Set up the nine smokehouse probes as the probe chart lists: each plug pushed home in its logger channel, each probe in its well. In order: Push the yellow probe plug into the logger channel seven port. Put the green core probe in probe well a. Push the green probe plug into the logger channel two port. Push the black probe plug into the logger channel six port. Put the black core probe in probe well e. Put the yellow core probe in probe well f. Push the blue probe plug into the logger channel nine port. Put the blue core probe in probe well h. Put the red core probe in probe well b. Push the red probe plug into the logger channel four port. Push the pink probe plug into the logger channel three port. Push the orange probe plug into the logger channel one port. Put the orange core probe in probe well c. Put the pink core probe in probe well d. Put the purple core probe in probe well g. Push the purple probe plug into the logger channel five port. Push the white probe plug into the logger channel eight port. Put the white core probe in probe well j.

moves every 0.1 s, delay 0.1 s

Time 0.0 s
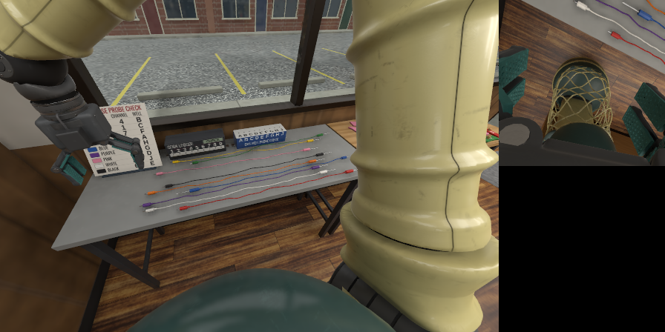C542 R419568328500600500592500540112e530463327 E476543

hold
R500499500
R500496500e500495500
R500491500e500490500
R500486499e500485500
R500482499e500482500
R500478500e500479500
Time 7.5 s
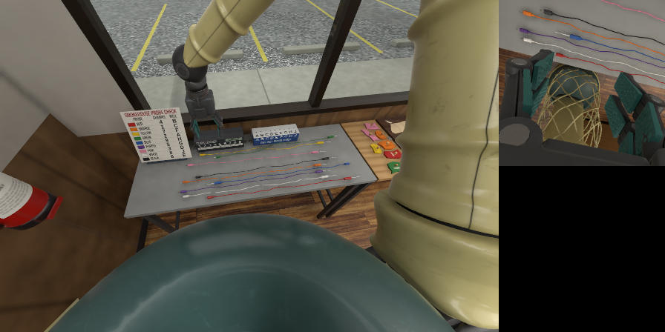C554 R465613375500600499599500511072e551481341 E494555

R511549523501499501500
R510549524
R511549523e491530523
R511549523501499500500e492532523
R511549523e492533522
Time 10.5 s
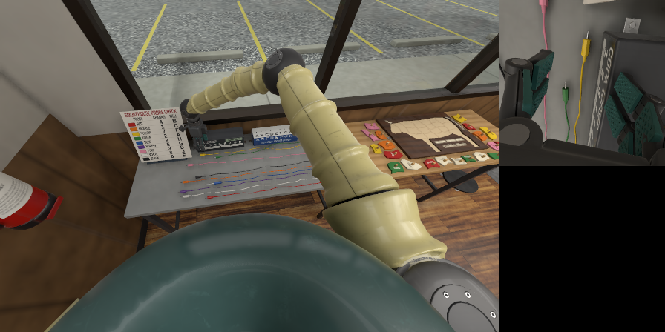C554 R434678421500600500506500600072e525558374 E494555

hold
R499500498500500500460
R499500498500500500460
R500500498500500500460
R500503497500500500460
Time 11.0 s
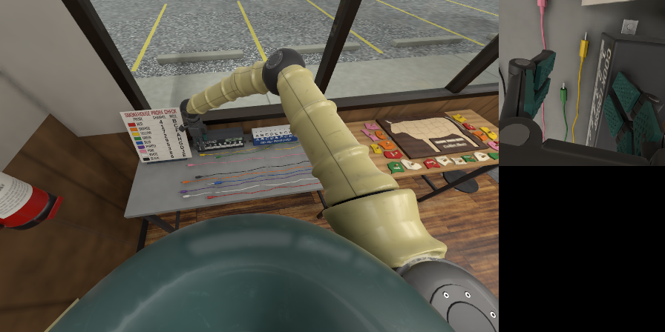C554 R433677421500600501506499600048e525556374 E494555

R499511497502495500482
R498519498505490500500
R498520499507488500500
R499519499507489501500
R500525500504493501500
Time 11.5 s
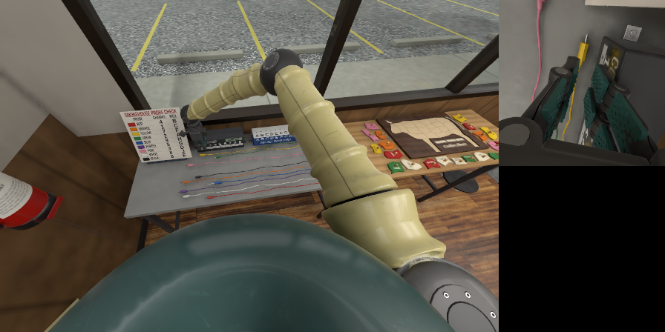C554 R433684420499600509492491599018e523558373 E494555

R501532502500498500500e496526501
R500530502e496527501
R500523500
R500515499
R500510499500500500500
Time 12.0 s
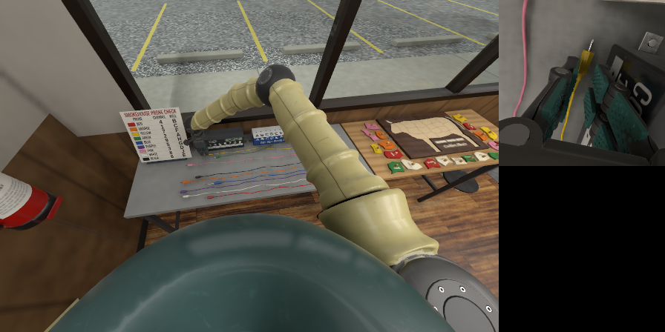C554 R433698420499600509488490599018e520568373 E494555

R500506498496500499500
R501504497492500499503
R501502495493500499500
R501500496496500500500
R500502496498500500497
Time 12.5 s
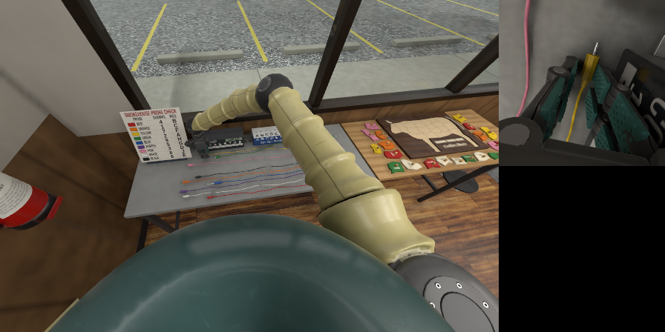C554 R433701419500600501488499599021e521573374 E494555

R500505499
hold
R500503500500500500490
R500503500500500500479
hold
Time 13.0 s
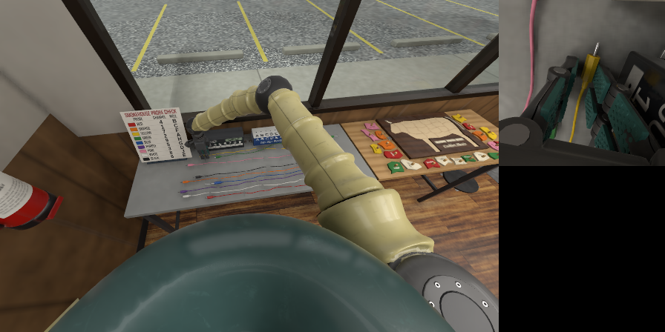C554 R433702419500600500488500599021e520574374 E494555

hold
hold
hold
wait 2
R505485495500505500500e509485503
R510468491500511500500e517468504
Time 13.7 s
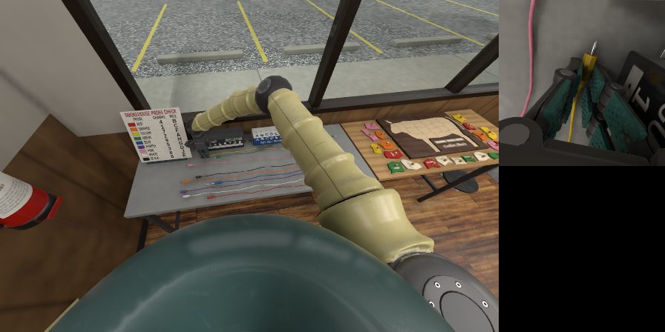C554 R434701417500600500491500600012e522573374 E494555

R514462491500518500500e518458502
R518469490499524500500e516463501
R523474492499527500500e518465501
R528481493499527500500e520468500
R531486493499527500500e520471499
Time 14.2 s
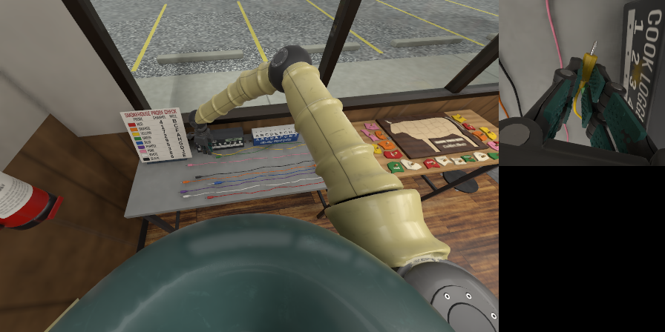C554 R445685413500600500533500594012e531552375 E494555

R533488493499527500500e519474499
R533491494499527500500e518475498
R534493495500527499500e517476497
R534496495500527499500
R534497496499527500500
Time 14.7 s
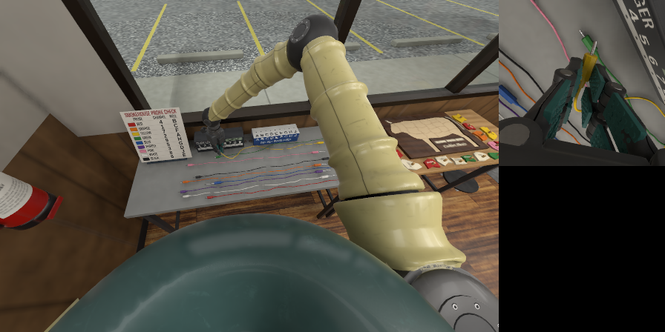C554 R463680409500600501575500566012e541538373 E494555

R534500498499527500500
R533504501500527499500
R526512507500527499500e505499500
R517520513499525500500
R508525517500517500500
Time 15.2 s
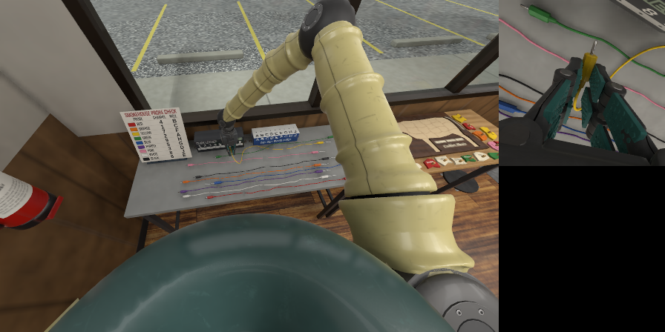C554 R478685412500600500597500522012e545535373 E494555

R500524517500509500500
R498514510
R499504503
R500499500
hold
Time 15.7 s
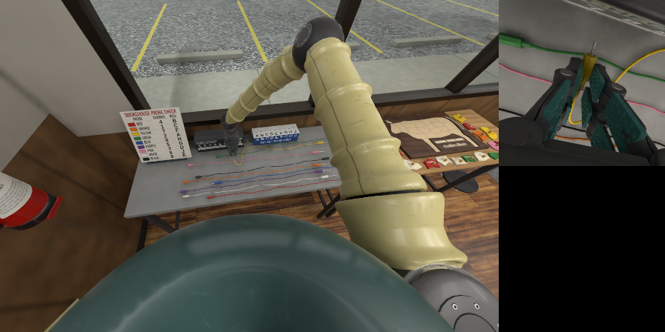C554 R478691417500600500599500515012e543542374 E494555

hold
R494507501
R489511502
R491509508
R495501514
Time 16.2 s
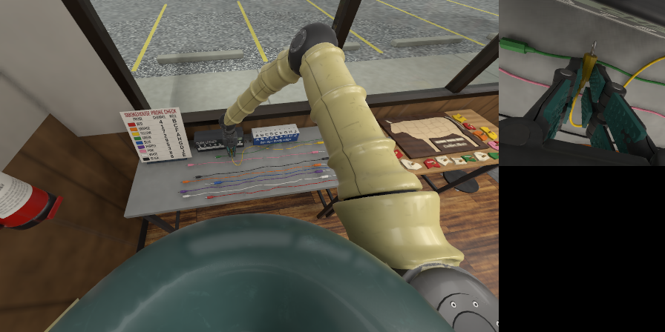C554 R475695418500600499599500515012e540546375 E494555

R498499514
R500499510
R499500507e502504501
R498499506501500500500e501503501
hold
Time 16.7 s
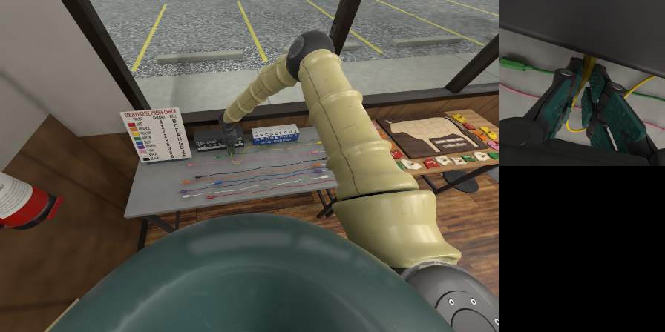C554 R474695423500600500599500515012e541549376 E494555

hold
hold
hold
R499500503
R498500506
R498500508
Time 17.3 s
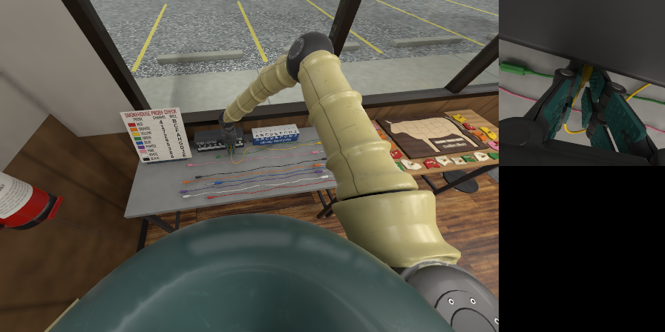C554 R474695424500600500599500514012e541550376 E494555

R498500509
R498500509
hold
hold
R499500502
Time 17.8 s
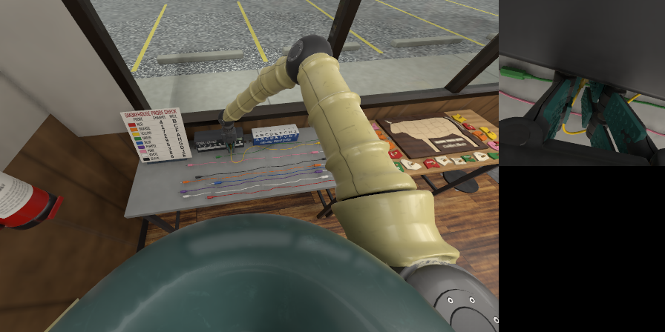C554 R474695426500600499599500515012e541551376 E494555

R499500500501500500510
R499500500501500500508
hold
hold
hold
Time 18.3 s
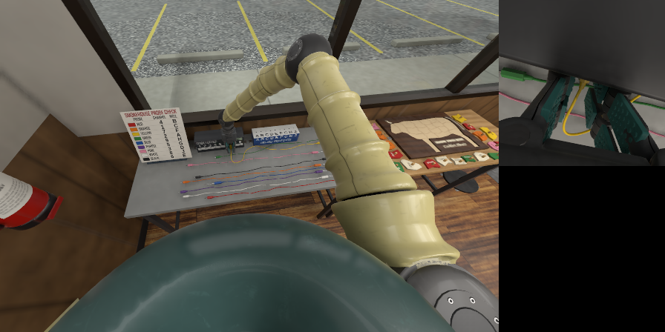C554 R474695426500600500599500514020e540550376 E494555

hold
hold
R501478495500501500500
R505457491500503500500e514464494
R516450492500507500500e523457492
R529460495499510500500
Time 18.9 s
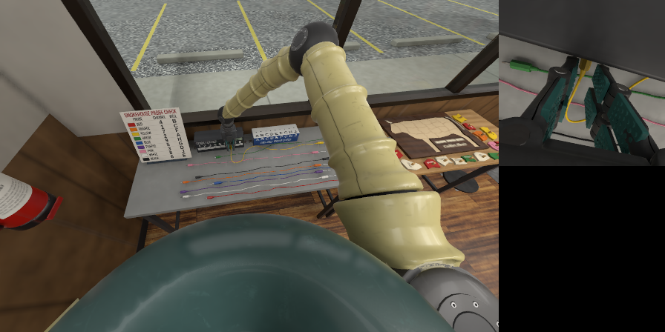C554 R475683423500600501599500511020e545537373 E494555

R541474503499512500500
R548487508499512500500
R552495511499512500500e536492497
R553498511500512500500e536495497
R553501511500512500500e534497497
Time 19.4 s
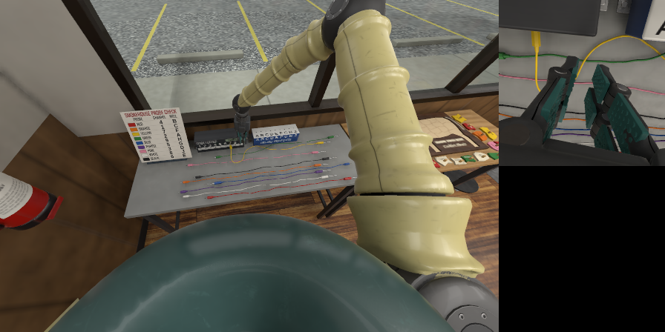C554 R499674426500600500599500489020e563528370 E494555

R552500512500512500500e532498497
R552501512499512499500e531499496
R551501511500512499500e530500495
R552501511500512500500
R552500512500512500500
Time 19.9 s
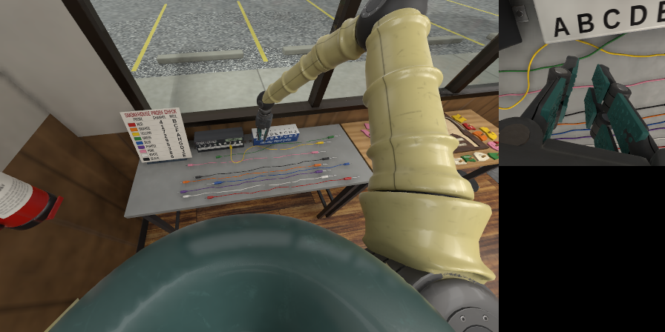C554 R527674431500600500594500467020e580527368 E494555

R552500512500513500500
R551500512500512499500e529503494
R551500511500512499500
R552501511500512500500
R552501511500512500500
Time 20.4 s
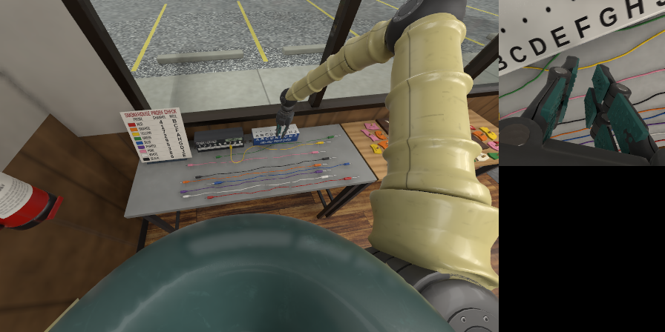C554 R556674437500600500584500446020e595529364 E494555

R552501512500512500500e526508493
R551500512500512499500e527509492
R552500511500512499500
R551500511500512500500
R551501511500512500500
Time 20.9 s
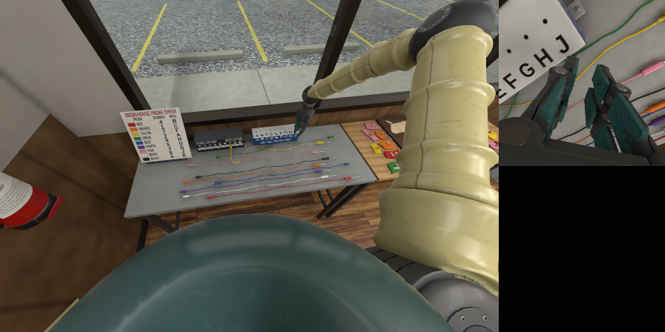C554 R584675443500600500570500429020e609534360 E494555

R551501512501512499500e520512494
R552501511501512499540e520512493
R552500511500512500540e518514494
R551500512500512500540e516516495
R551502511500512499538e515518496
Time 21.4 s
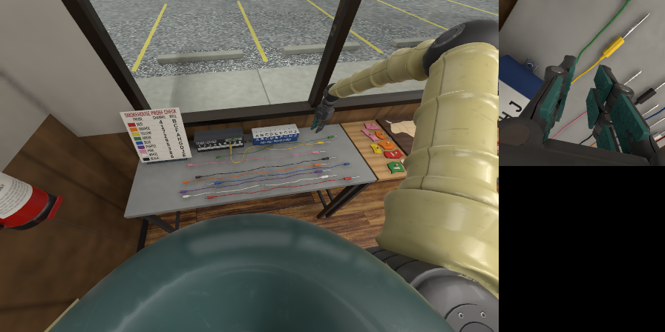C554 R612675449499600500552500415046e619542357 E494555

R550506511500512499500e512522498
R546515510501512499500e509528501
R539525508501512499500
R523531505500509500500
R508532502500505500500
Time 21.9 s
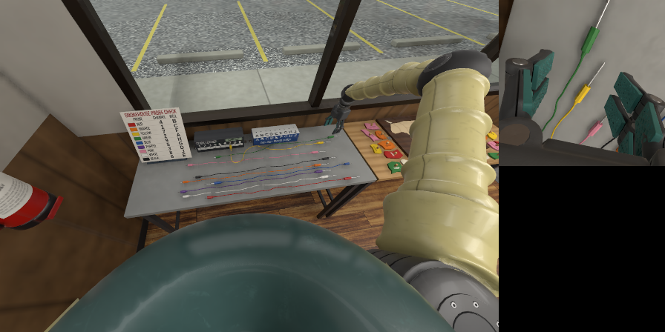C554 R636683454500600500532500405072e623558357 E494555

R500520500501502499500
R498506500501501499500
R498498500
hold
hold
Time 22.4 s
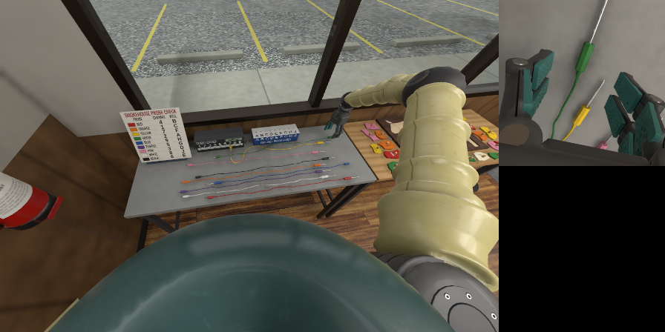C554 R637691455500600500529500404072e622562359 E494555

hold
R500508501500499500460
R501516503500498500460
R501521502500498500460
R501519501501499500469
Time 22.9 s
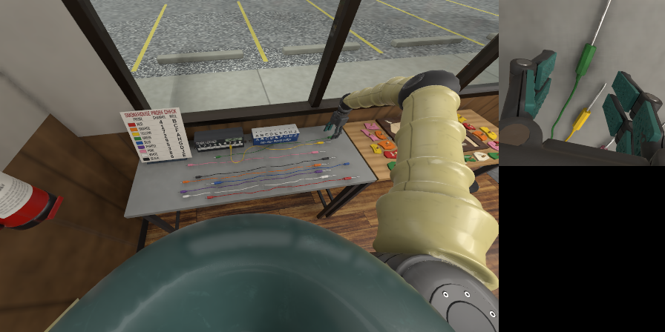C554 R638695455500600499531500405046e621568360 E494555

R501514499
R500509499
R499506499
R499505500
R499504500500500500473
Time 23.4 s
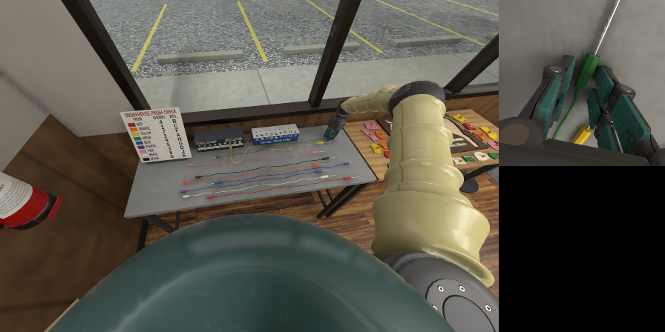C554 R638701456500600500531500405027e620572361 E494555

hold
hold
hold
hold
hold
R494482499503500506500
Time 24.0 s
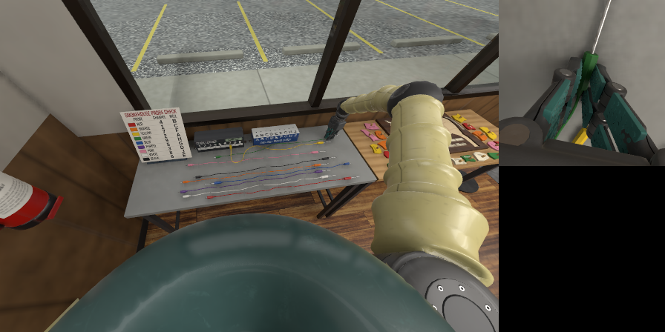C554 R638702456500600500531500405012e619572361 E494555

R488463498506501512500e533469479
R481455495509501519500e546471468
R472461492511501524500e551486462
R465470492512501527500
R461477493513501528500
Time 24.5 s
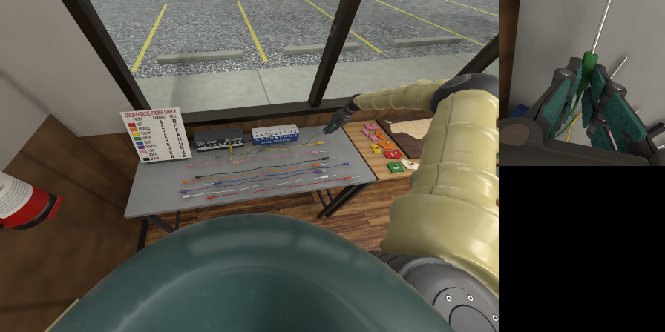C554 R626684453468593517525525407012e641561345 E494555

R459482492513502528500
R458484490513503528500
R458485489512505529500
R458485490512506529500
R458486491512506528500e519536474
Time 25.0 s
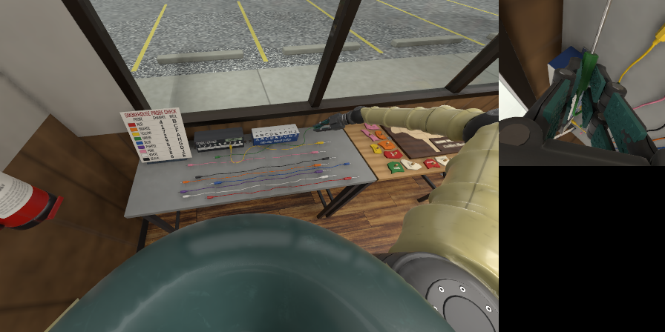C554 R603676449431561538499552415012e658575327 E494555

R458487491511507528500e512530480
R459486491509509527500e509530483
R459484490507511526500e507526485
R460483490506512525500e504525489
R461482491505512525500e502529489
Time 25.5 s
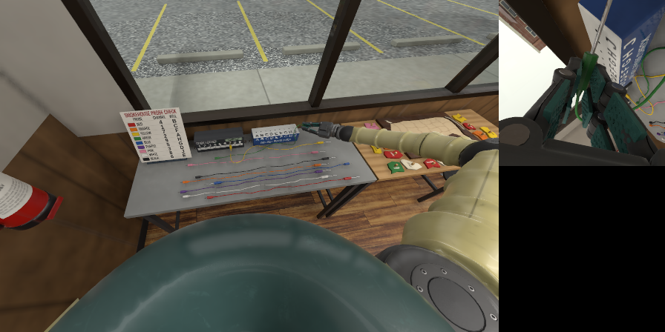C554 R582669444421518558459555427012e662589319 E494555

R460484491503513525500
R460484491501514526500
R459484490499514526500
R459485490497514526500
R459487490495514526500
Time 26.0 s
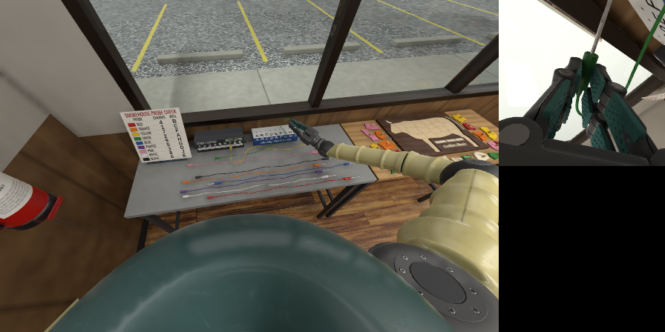C554 R560661440437485576423527442012e660607315 E494555

R459489490493513526500
R459490490491512526500
R458490490490511526500
R458491490487511523500
R458492490484511519500
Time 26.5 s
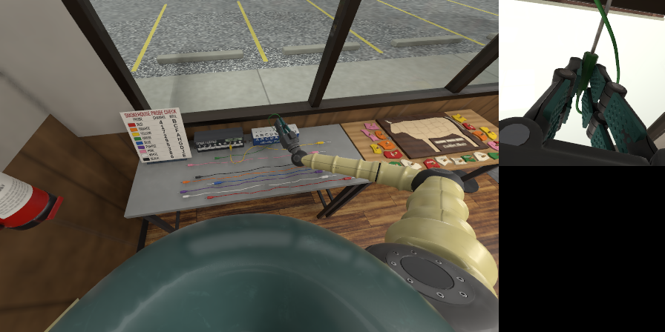C554 R539656435466477591410479461012e650622320 E494555

R458494490484511508500e477516518
R457496491486511493500e475508524
R457497496491510481500e471502530
R458498502496508475500e465504532
R467500513499506479500e468507526
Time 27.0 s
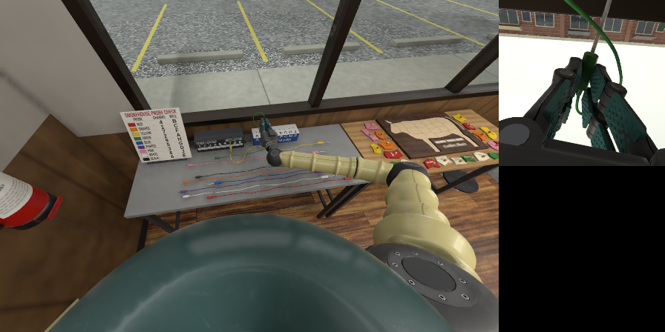C554 R517654433483498599402488483012e636627333 E494555

R480500524500503487500e474504520
R491500521501501494500
R497500509
hold
hold
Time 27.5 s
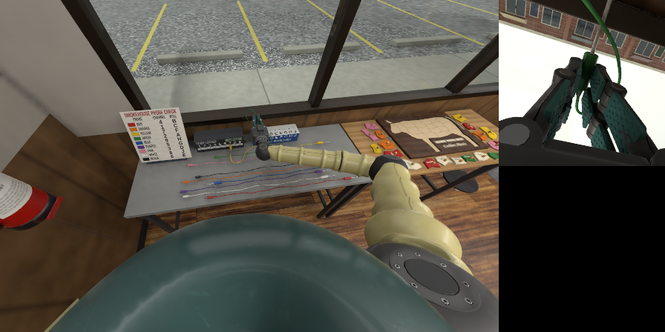C554 R511654440486500599401500486012e628628339 E494555

hold
R502502509
R504506518
R504511521
R504515518
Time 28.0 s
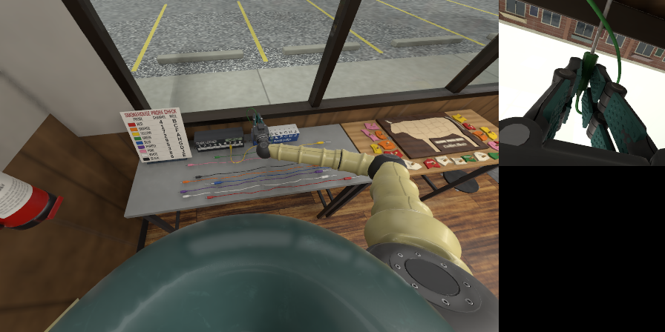C554 R512656446486499599401500486012e627628340 E494555

R503518511
R501520503e495510497
R499515499e496509497
R499508499e498505499
R500505500e498503500
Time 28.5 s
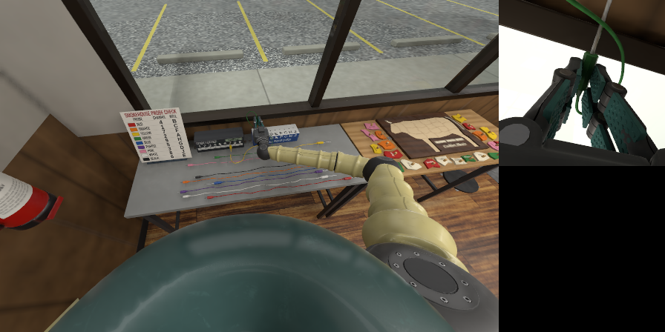C554 R513665449486499599401500486012e625631340 E494555

R500505500e499503499
R500505500
R499505500
R500505500
hold
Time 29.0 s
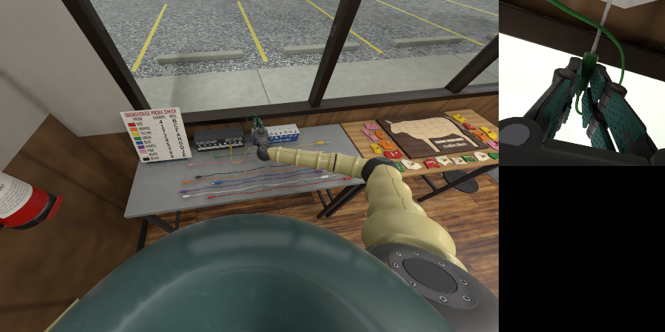C554 R513667449486500599401500486012e624632339 E494555

hold
hold
hold
R500510500
R500521500
R500526500
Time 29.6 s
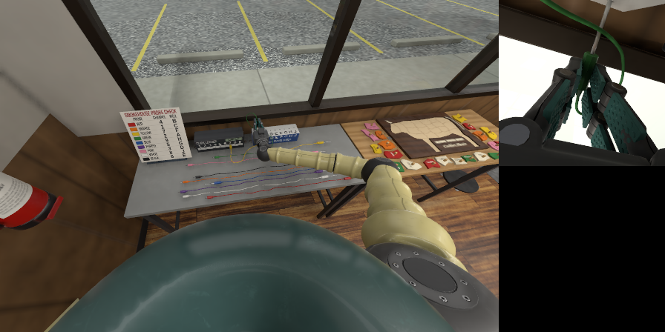C554 R513670449486500599401500486012e623634339 E494555

R500526500
R500524500
R500519501e495509497
R500511500
R500508500
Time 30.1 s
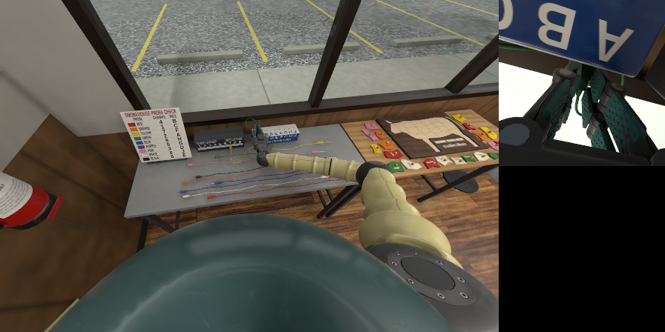C554 R513679449486499599401500486012e621638339 E494555

hold
hold
R500503500
R500500500498500499510
R500499500498500499506
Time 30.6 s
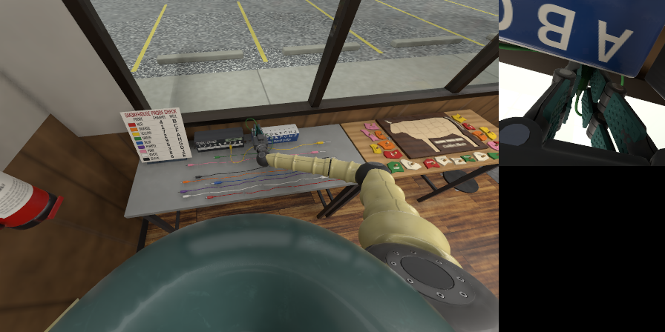C554 R513678449486499599401500486012e621637339 E494555

R500499500499500500500
hold
hold
hold
R500500500
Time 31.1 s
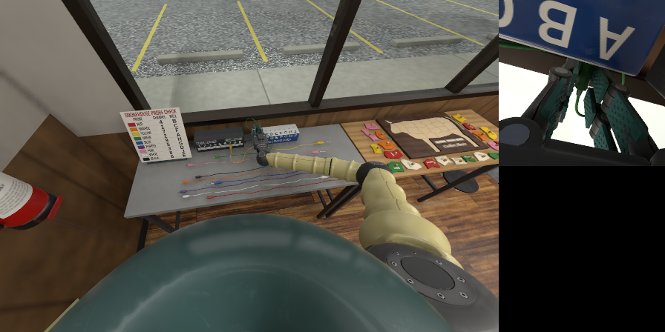C554 R513678449486500599401500486019e621637338 E494555

R500504501
R499508501
R499508501
R500505499
R501502494
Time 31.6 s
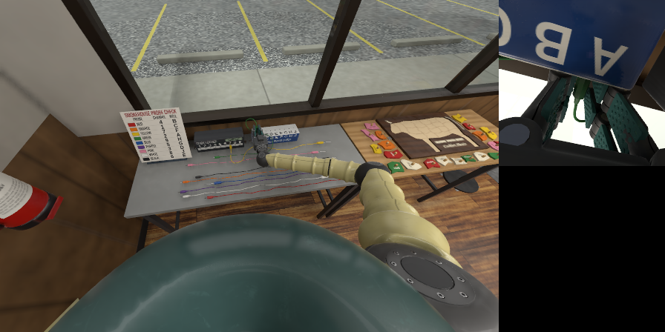C554 R513681450486500599401500486019e620638339 E494555

R501502488
R502502485
R503501485
R502494489
R500488496e505498498
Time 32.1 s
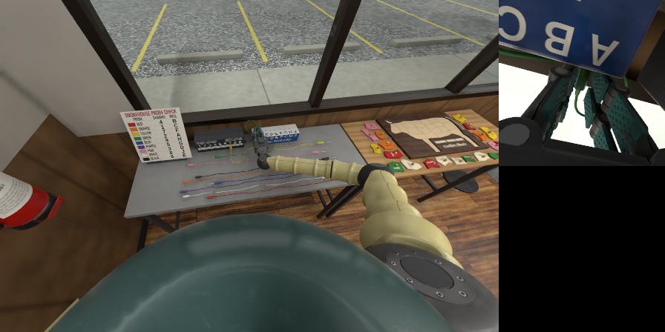C554 R514680444486500599401500486019e623638337 E494555

R498489508
R497496516
R497500514
R498503507
hold
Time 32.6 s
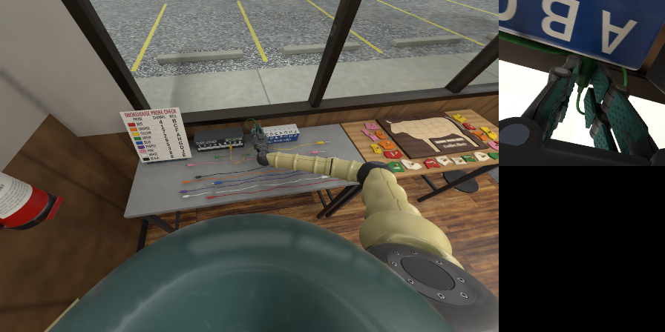C554 R513678449486500599401500486019e621637338 E494555

hold
R500500500500500500481
hold
hold
R500500500
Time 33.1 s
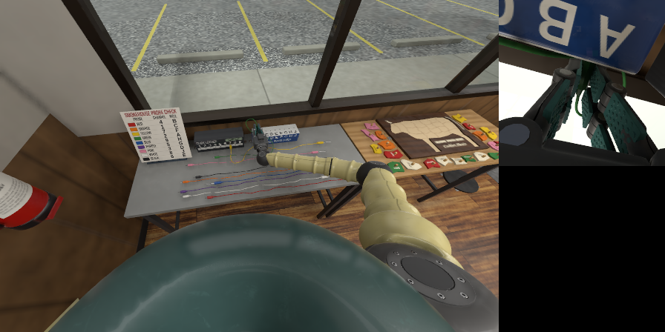C554 R513678449486500599401500486012e621637338 E494555

hold
hold
R500504500
R500508500
R500508500
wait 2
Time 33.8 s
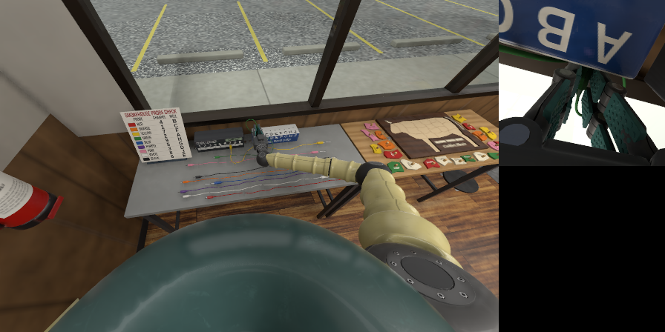C554 R513679449486499599401500486012e621638339 E494555

R500503500
R500500500499500500510
R500500500499500500507
hold
hold
hold
